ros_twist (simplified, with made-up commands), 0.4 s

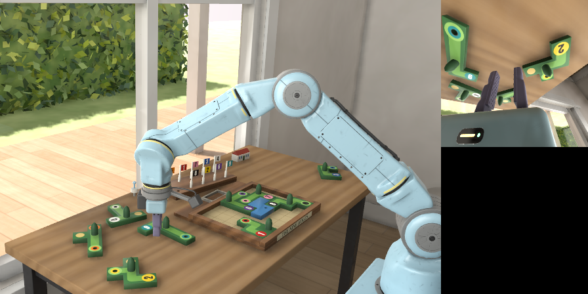R 575 303 860, 0 0 -100, -61 79 0, 26. Base. Camera -131 1047 1407, 56 -77 -31, -80 -60 5

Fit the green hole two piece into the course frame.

twist: {linear: {x: -0.021, y: 0.189, z: -0.023}, angular: {x: -0.01, y: -0.01, z: 0.37}}
gripper: {position: 0.026}
cmd_vel: {linear: {x: 0.000, y: 0.000}, angular: {z: 0.000}}
